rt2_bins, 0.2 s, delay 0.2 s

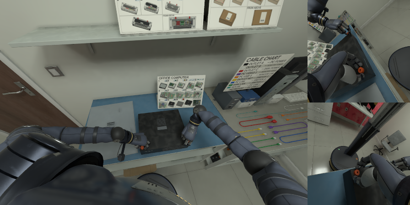R 438 -91 109, 0 0 -100, -99 15 0, 24, tips 15 28 124, 23 66 125, 6 67 125, -10 40 66, -22 39 59. L 288 173 109, 0 0 -100, -50 87 0, 24, tips 15 -27 125, 24 -66 125, 6 -66 125, -10 -40 66, -21 -39 59. Base. Camera 122 29 788, 60 24 -76, 37 -93 0

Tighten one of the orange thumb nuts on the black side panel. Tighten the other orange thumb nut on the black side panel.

0 128 128 129 128 128 128 212 128 128 128 128 128 128 128 128 128 128 128 128 128 128 128 128 128 128 128 128 128 223 128 128 128 128 129 128 128 129 128 128 128 128 128 128 128 128 128 128
